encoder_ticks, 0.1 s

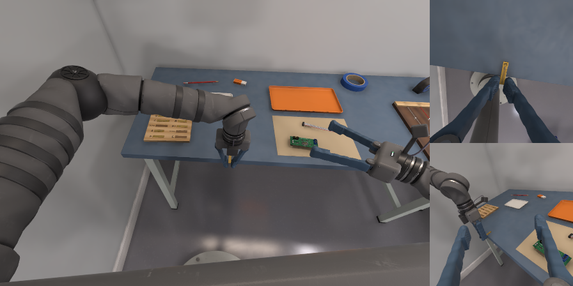R joints -45 46 35 127 137 -48 129, 393 -332 187, 69 70 -18, 69 -71 -14, 124. L joints 84 2 -109 89 -120 85 56, 441 -87 8, 0 0 -100, -15 -99 0, 8. Camera 93 -6 617, 58 -5 -81, -8 -100 0
1536,2572,2451,3492,3612,1499,3518,124,3006,2070,810,3060,680,3010,2681,8

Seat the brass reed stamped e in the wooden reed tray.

1536,2572,2451,3492,3612,1499,3518,124,3018,2074,813,3063,696,3014,2645,8
